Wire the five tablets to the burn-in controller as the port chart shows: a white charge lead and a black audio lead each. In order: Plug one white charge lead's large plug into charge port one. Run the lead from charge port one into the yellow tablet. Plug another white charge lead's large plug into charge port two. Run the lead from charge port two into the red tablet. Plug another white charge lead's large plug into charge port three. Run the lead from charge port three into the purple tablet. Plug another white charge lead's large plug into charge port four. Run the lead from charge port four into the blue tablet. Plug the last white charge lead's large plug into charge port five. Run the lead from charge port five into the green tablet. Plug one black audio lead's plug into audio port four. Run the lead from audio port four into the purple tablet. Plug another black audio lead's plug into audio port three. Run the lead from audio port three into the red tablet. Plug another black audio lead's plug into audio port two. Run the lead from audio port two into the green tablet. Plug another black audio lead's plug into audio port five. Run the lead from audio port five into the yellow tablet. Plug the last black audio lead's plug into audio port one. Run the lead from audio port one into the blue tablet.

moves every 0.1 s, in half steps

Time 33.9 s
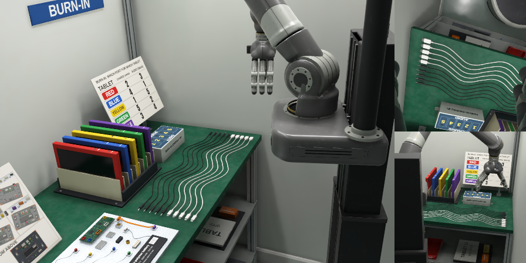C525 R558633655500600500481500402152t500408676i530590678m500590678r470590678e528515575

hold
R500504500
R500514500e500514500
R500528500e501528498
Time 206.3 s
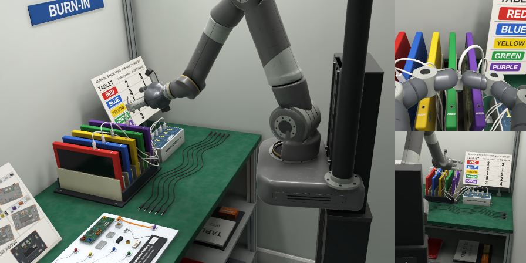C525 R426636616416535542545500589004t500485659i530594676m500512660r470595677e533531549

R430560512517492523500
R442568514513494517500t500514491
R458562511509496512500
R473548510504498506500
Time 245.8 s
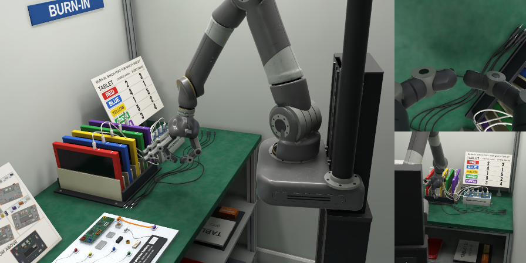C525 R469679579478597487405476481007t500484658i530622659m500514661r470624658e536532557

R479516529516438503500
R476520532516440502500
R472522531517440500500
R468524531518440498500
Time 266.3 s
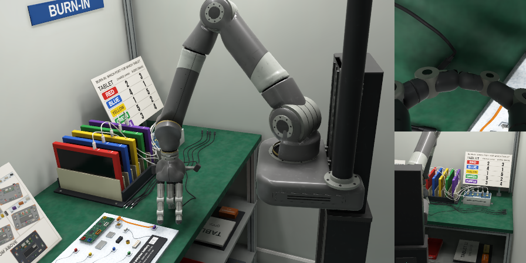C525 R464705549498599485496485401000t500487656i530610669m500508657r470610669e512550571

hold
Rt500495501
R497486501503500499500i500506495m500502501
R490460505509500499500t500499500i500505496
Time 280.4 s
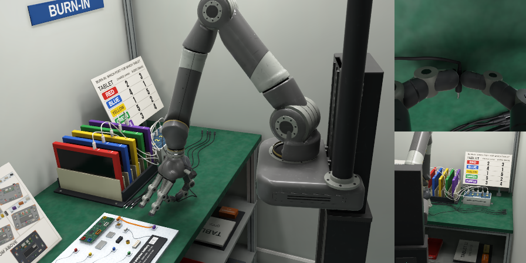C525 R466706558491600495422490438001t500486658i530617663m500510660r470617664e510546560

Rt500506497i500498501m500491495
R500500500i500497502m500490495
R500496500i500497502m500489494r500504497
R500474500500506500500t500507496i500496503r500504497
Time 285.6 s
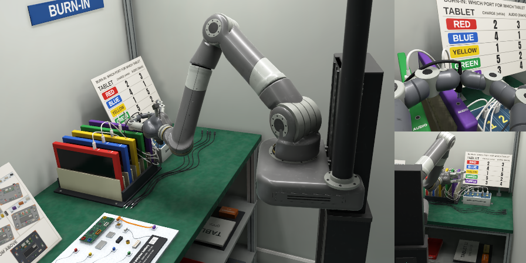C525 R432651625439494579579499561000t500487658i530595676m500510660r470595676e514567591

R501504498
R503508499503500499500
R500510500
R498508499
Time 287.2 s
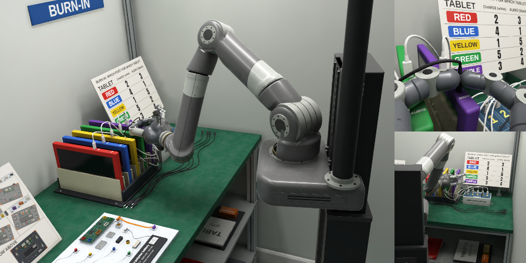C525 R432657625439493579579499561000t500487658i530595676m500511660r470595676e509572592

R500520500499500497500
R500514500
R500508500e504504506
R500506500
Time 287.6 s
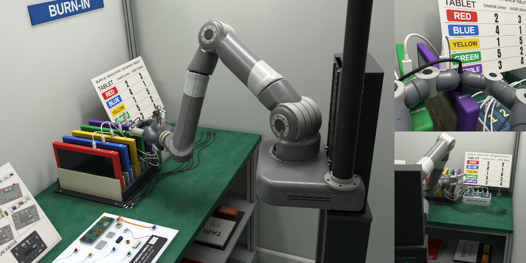C525 R432657625439494579579498561000t500487658i530595676m500511660r470595676e510572592

hold
hold
R500504500t500515490i500502499m500475483r500502499
R500502500t500508494i500513494m500486491r500514492
R500500500t500499499i500519489m500499498r500524486
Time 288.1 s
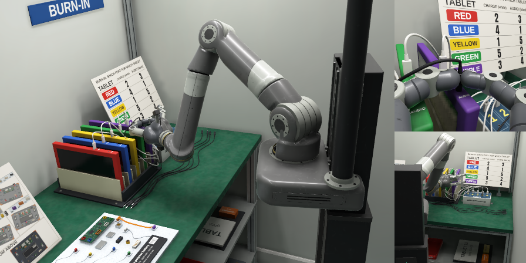C525 R432657625439494579579498561000t500487658i530602673m500511660r470602673e510572593

R500498500t500496500i500522486m500504500r500519488
Rt500496500i500516489m500505500r500516489
R501496498t500496500i500512491m500505500r500506495
R504492495t500498500i500507494m500502500r500506495
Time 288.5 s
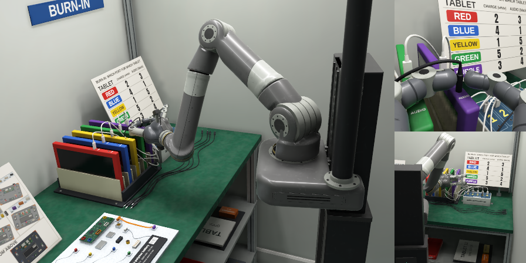C525 R432656625439494579579498561009t500483658i530623659m500515660r470619662e510571592

R508488490i500503497r500505496
R515482480i500502498m500499500r500505496
R522476474i500504497
R531470479503492497500
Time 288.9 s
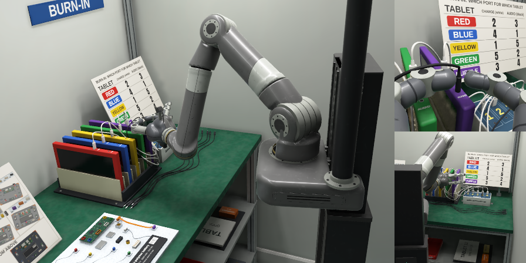C525 R436652620438494578578497562009t500483658i530623658m500515660r470623659e512567590

R539468492505482493500i500502498
R558470522507470487500r500503497
R574478549509460480500e619438510
R581494573510456472500e628444504
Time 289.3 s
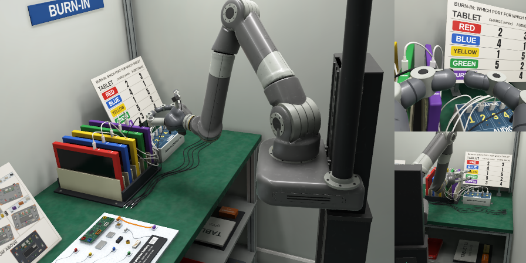C525 R447646625423497564564487576008t500483658i530625657m500514660r470623659e529554590

R580508585511456468500e615456498
R577518588511456462500e592468492
R576524592513458458500e569476490
R573528593514462454500e546488495
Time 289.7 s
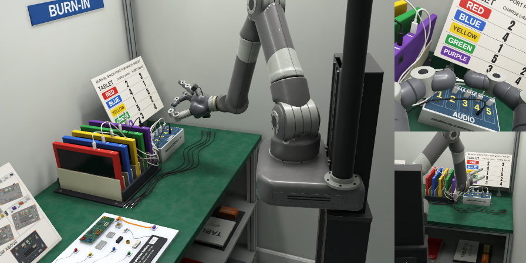C525 R465650645408519534526464590008t500483658i530624657m500514660r470622659e549547589

R568532591513464451500e527498501
R562534589513466450500e510504508
R558536584516470448500e495512513
R553538580516470448500
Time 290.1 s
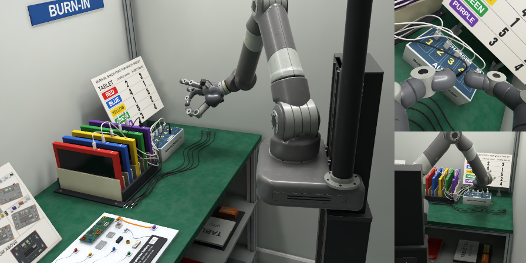C525 R479659664415550515487452587008t500483658i530624657m500514660r470622659e553549591

R551540577517470446500
R549544577517470446500
R544546573517470446500
R541548570518468449500
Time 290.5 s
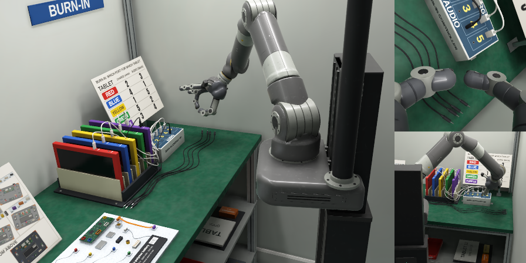C525 R490670681438579505448455573008t500483658i530624657m500514660r470622659e545556597

R540550567518466449500
R540556563517464451500
R536560561514462454500
R535566559513456458500
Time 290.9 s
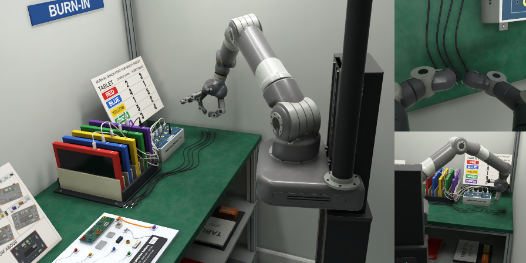C525 R500682695469595501417472548008t500483658i530624657m500514660r470622659e535570605

R532570554511452463500
R526566541507456473500
R518556527505462480500
R510544514502470488500
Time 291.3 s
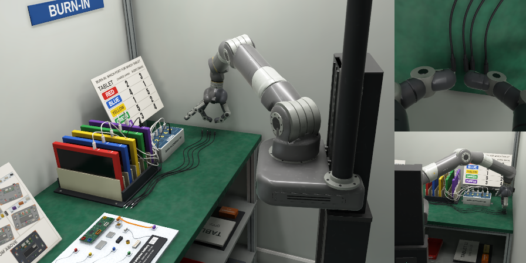C525 R506695704488599499402488518008t500483658i530624657m500514660r470622659e531590613

R504532506499480496500
R501518503499490497500
hold
hold
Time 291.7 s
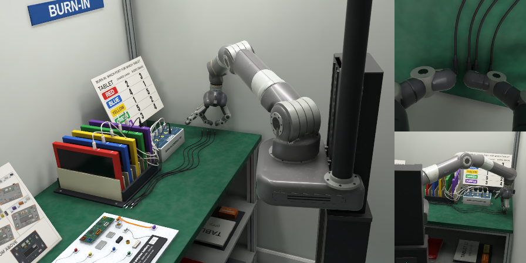C525 R506699705490599497401490511008t500483658i530624657m500514660r470622659e531596615

hold
R501522496502498501500
R505542491502496501500
R506550489500496500500
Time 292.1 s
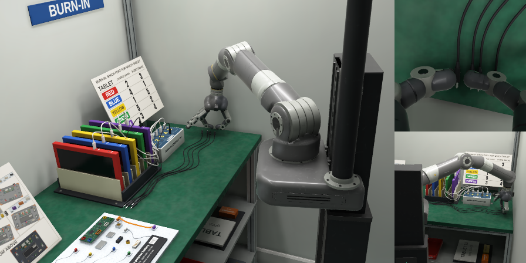C525 R507705703489599498401490509008t500483658i530624657m500514660r470622659e531596616

R503546491499496502500
R502536494
R503522499
R500512500
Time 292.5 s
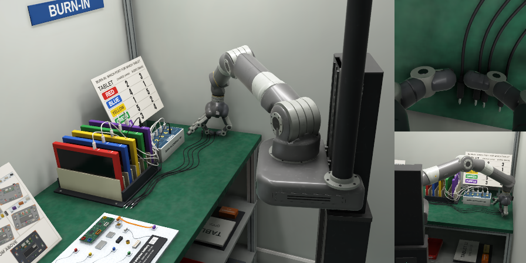C525 R508712702489599497401489508008t500483658i530624657m500514660r470622659e531600617

R503506499
R511502500
R520500498
R522500497
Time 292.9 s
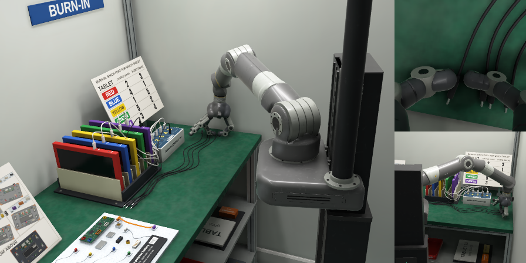C525 R510712702489599497401489508008t500483657i530624657m500514660r470622659e532600617

R520500498
R513502498
hold
Rt500500501
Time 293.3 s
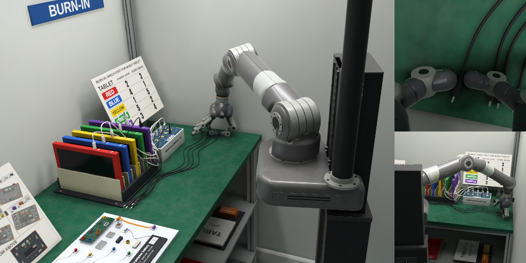C525 R513712702489599497401489508008t500484657i530624657m500514660r470622659e533598617

hold
hold
hold
R499500502501510496500t500499501
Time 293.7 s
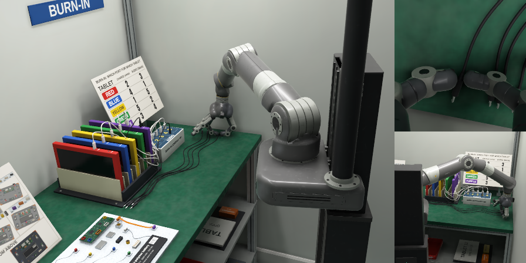C525 R513712702489599497401489508007t500484657i530624657m500514660r470622659e533598617

R499500504504518495500
R498500506504520495500
R500500506504522495500
R502502507505522493500t500499501
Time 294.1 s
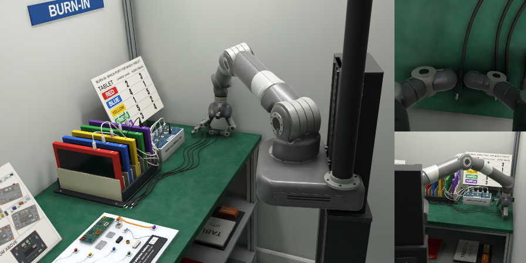C525 R513712703493600502404493526007t500484658i530624657m500514660r470622659e530598616

R501500504503518492500
R499500502501512496500
hold
hold
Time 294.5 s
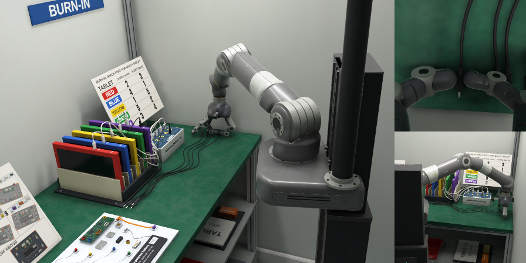C525 R513712704496600503406495533008t500483658i530624657m500514660r470622659e528598615

R500502500t500504500m500496500r500502498
R500502500500498500500t500505499m500495500
Rt500505500
Rt500500499m500499500
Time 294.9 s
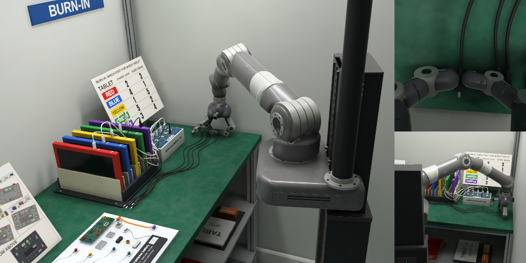C525 R513712704496600503405495532002t500486658i530624657m500512661r470621660e528598615

R500502500501500504500t500502499i500498502m500495497r500502498e497498497
R500500500502500507500i500496504m500494496r500501499e503490497
R500488500502500507500t500503499i500495504m500494497r500500499
R502476501502500505500i500497502r500500499
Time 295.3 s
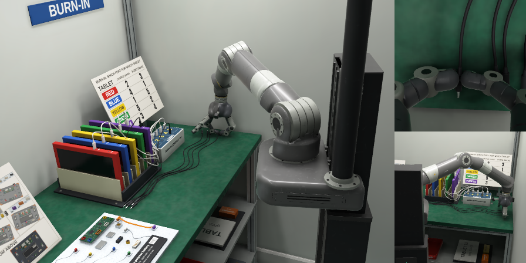C525 R513711704492600504406491532001t500486658i530619662m500511660r470619662e529596615

R502468501t500503498r500501499
R499468497t500504498i500502498m500494497r500502498
R498480499
Rt500505497i500504497m500493496r500502498
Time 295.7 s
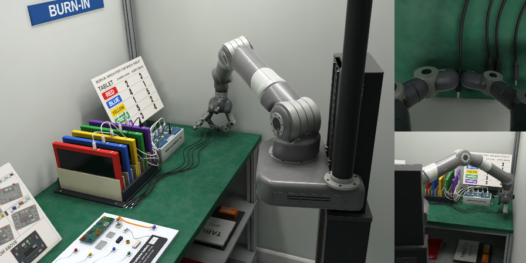C525 R513706704491599505406490532001t500486658i530615665m500511660r470615665e529591613

hold
Rt500506497i500503497m500491495
R503496499
R505478491503502503500t500507496i500499500m500490494r500504497
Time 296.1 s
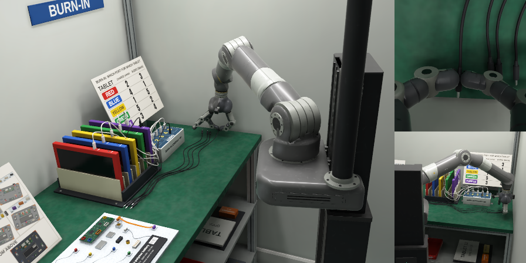C525 R513705704491599505406490532001t500487658i530617663m500511660r470613667e529591613

R510454482508506507500i500495504m500489494r500503497
R519432464512510508500t500508495i500493505m500488493
R527422448512510508500
R534416438511512510500m500486492r500503498
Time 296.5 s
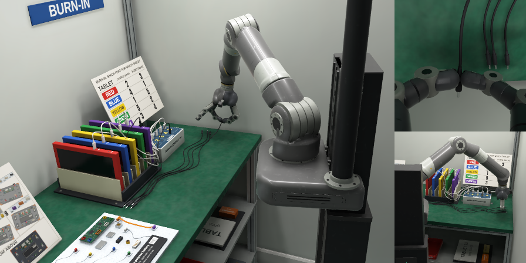C525 R518690695485598515409480537001t500487658i530611668m500511660r470611668e533571605

R543412432509514510500t500509495i500497502r500504497
R548410430506514508500
R549408428503516510500t500510494i500497502m500484491r500501499
R552408429502518507500t500511494i500497502m500483490r500499501
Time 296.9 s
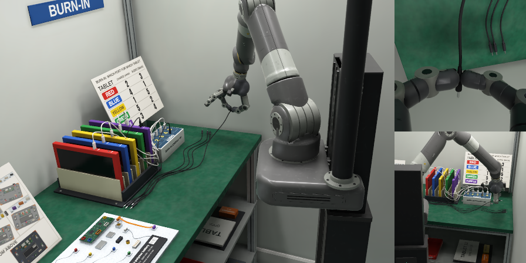C525 R528670680480595523416471546001t500487658i530608669m500510660r470615666e542547587

R554406432498518506500t500511493i500497502m500482489r500497502
R553406434494518504500
R556406437493518502500t500512492i500497501m500481488
R557406439489520500500i500498501m500480487r500497502
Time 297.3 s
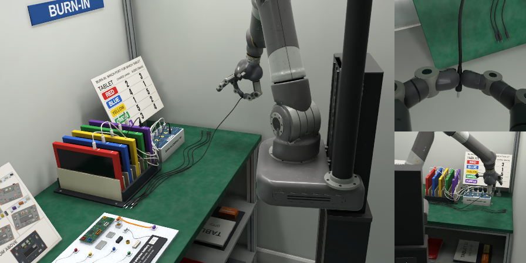C525 R540649665481595525424470558000t500487658i530604672m500510660r470611668e550533566

R558406442488522498500t500513492i500497501r500496502
R562406445484522497500
R563406446483522494500t500514491i500497501m500479486r500496502
R565406448482524492500i500498501m500478485r500494503
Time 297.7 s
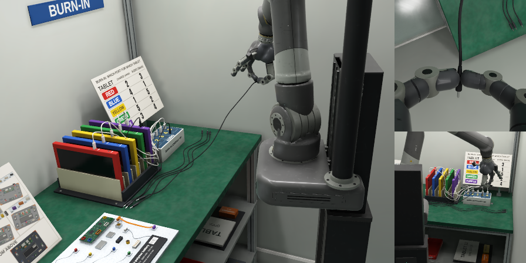C525 R553628652486597519435477572000t500487658i530601673m500511660r470607670e557527548

R565408448478524490500t500514490i500498502m500477484r500493504
R559422453479522488500t500515490i500498502r500493504
R551440463481520489500i500497502m500476483r500495503
R540458471484516490500
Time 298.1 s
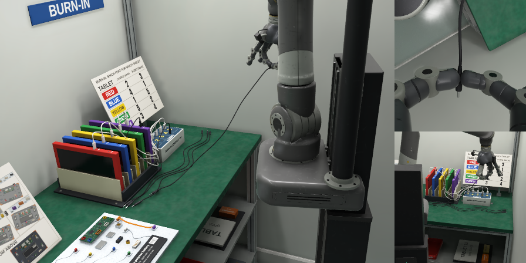C525 R566613641495600508446491584000t500487658i530599675m500510660r470599674e561525540

R529474478488510492500t500516489m500475482r500497501
R517486487491506495500i500498501m500474481r500497501
R506494496
Ri500497501r500498501
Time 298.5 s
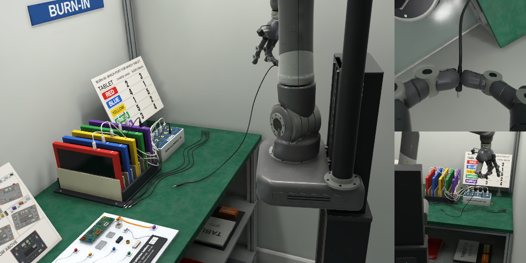C525 R569610639498600503449496586000t500487658i530598675m500510660r470596676e561525539

hold
hold
hold
hold
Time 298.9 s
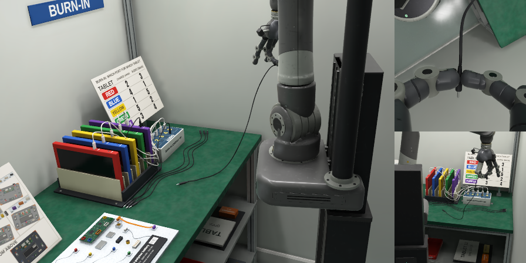C525 R569610639498600503449497586000t500487658i530595676m500510660r470595676e561525540

hold
hold
hold
hold
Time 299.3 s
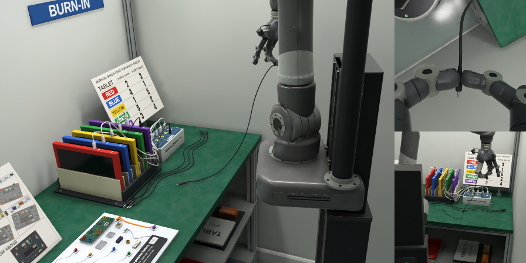C525 R569610639498600503449497586000t500487658i530595676m500510660r470595676e561525540

hold
hold
hold
hold
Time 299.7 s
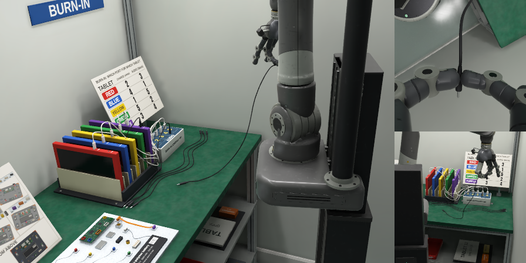C525 R569610639498600503449497586000t500487658i530595676m500510660r470595676e561525540

hold
hold
hold
hold
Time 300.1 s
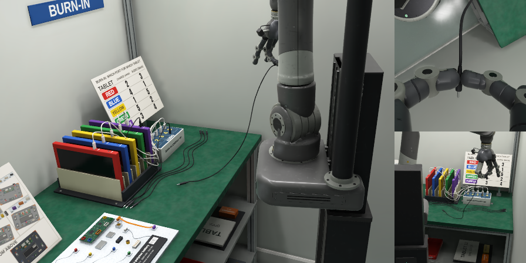C525 R569610639498600503449497586000t500487658i530595676m500510660r470595676e561525540

hold
hold
hold
hold
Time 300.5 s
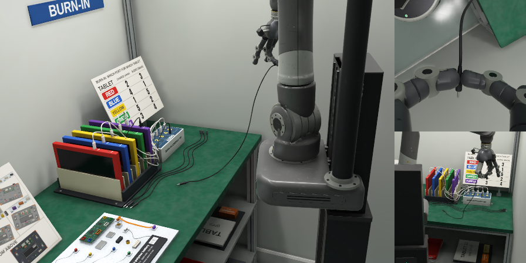C525 R569610639498600503449497586000t500487658i530595676m500510660r470595676e561525540

hold
hold
hold
hold
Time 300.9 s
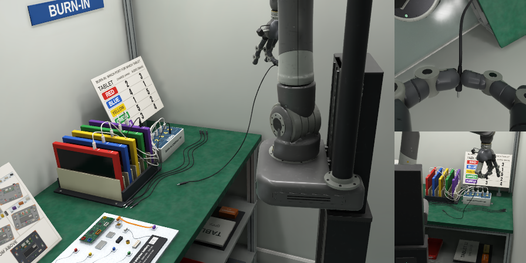C525 R569610639498600503449497586000t500487658i530595676m500510660r470595676e561525540

hold
hold
R476504508502506501500
R448510520504514501500
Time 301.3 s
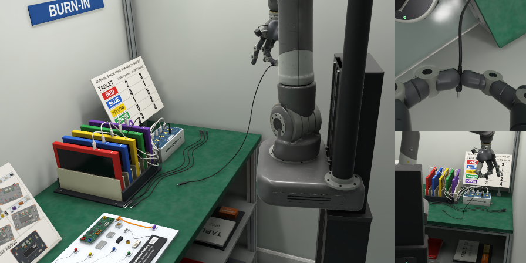C525 R565611640498600504452495588000t500487658i530595676m500510660r470595676e561525540

R421524527506520500500
R403536530510526501500
R393548528515532505500
R386556528518534508500
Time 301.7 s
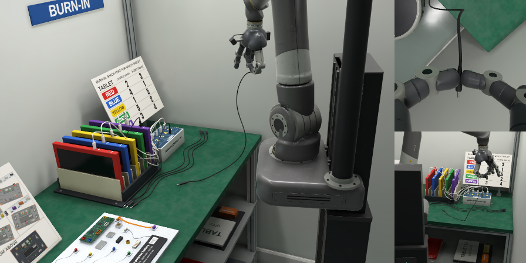C525 R544620647498599512472487595000t500487658i530595676m500510660r470595676e557526543

R387562526519536513500
R388564524522536516500
R391564521526534522500
R393564520529534525500
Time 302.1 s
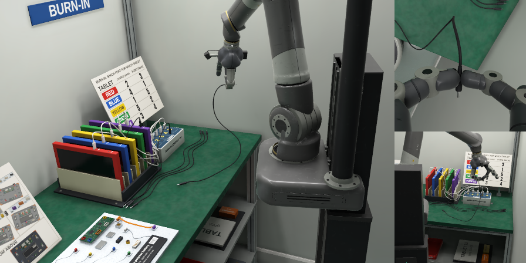C525 R519634653491595530502470595000t500487658i530595676m500510660r470595676e551527546

R398564519532532530500
R402562519533526533500
R412556516531522532500
R419554512530518534500
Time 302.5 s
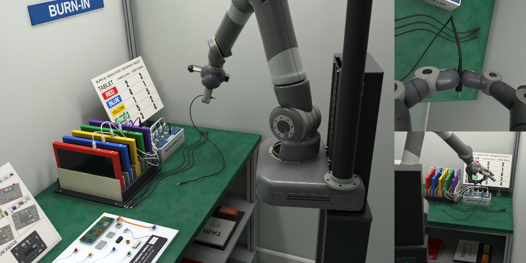C525 R498647658479582553529454584000t500487658i530595676m500511660r470595676e543529549

R428552513530514534500
R438546512528512535500
R441542511526508535500
R441542511525506536500e470536572
